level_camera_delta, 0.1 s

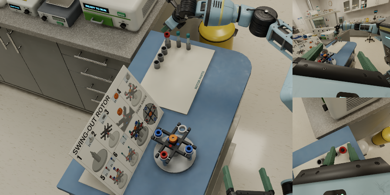R -45 1256 1305, -47 81 36, 61 1 79, 38. L 172 1070 482, -10 7 99, 92 37 7, 110. Base. Camera 2296, -9 81 58, 99 11 0

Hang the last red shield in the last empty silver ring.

R500517499500500500500 L500500500 B500500500
